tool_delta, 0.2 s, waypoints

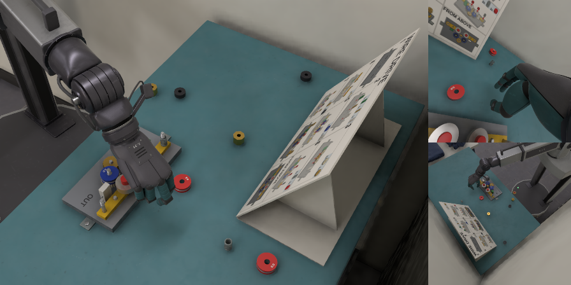R -103 807 544, 0 100 0, 68 0 -73, 26, tips 15 26 122, 24 68 123, 6 68 123, -9 31 78, -18 32 70. Base. Camera 890, 1 77 63, 100 -1 0

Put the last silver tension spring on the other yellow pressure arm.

R535609501499500502501t500499500i500500500m500500500r500500499l500500500 B500501500
